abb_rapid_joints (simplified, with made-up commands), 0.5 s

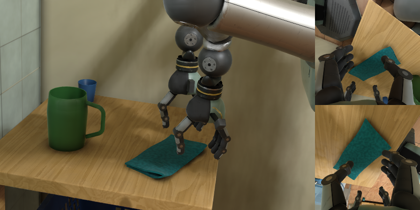R joints 119 17 -126 121 -50 12 -13, 413 -54 92, -3 7 -100, -92 -39 0, 69, tips 0 -44 145, 23 43 147, 0 42 146, -23 42 147. L joints 107 29 -112 137 -66 -3 39, 354 87 91, 5 -9 -99, 92 40 1, 69, tips 0 44 145, 23 -43 147, 0 -43 147, -23 -43 147. Torso joints 597. Camera 311 1175 615, 13 -92 -36, -98 -17 9
T_ROB_R: MoveAbsJ [118.7,16.7,-125.8,121.1,-49.5,11.5,-12.8], v10, fine, tool0;
T_ROB_R: g_MoveTo 69.0;
T_ROB_R: Set_thumb [0.0,-44.5,144.8];
T_ROB_R: Set_index [23.0,42.7,146.6];
T_ROB_R: Set_middle [0.0,42.3,146.2];
T_ROB_R: Set_ring [-23.0,42.4,146.8];
T_ROB_L: MoveAbsJ [107.4,28.6,-111.6,137.0,-65.9,-3.3,38.9], v10, fine, tool0;
T_ROB_L: g_MoveTo 69.1;
T_ROB_L: Set_thumb [0.0,44.0,145.4];
T_ROB_L: Set_index [23.0,-42.9,147.2];
T_ROB_L: Set_middle [0.0,-42.9,146.8];
T_ROB_L: Set_ring [-23.0,-42.9,146.9];
Set_torso [597.1];

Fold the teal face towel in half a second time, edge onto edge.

T_ROB_R: MoveAbsJ [118.4,14.1,-128.3,110.8,-47.1,19.1,-38.8], v100, fine, tool0;
T_ROB_R: g_MoveTo 69.5;
T_ROB_R: Set_thumb [0.0,-45.0,144.8];
T_ROB_R: Set_index [23.0,43.0,146.6];
T_ROB_R: Set_middle [0.0,42.6,146.2];
T_ROB_R: Set_ring [-23.0,42.7,146.8];
T_ROB_L: MoveAbsJ [105.9,23.8,-109.3,136.4,-67.4,-7.6,64.1], v60, fine, tool0;
T_ROB_L: g_MoveTo 69.6;
T_ROB_L: Set_thumb [0.0,44.4,145.4];
T_ROB_L: Set_index [23.0,-43.2,147.2];
T_ROB_L: Set_middle [0.0,-43.3,146.8];
T_ROB_L: Set_ring [-23.0,-43.3,146.9];
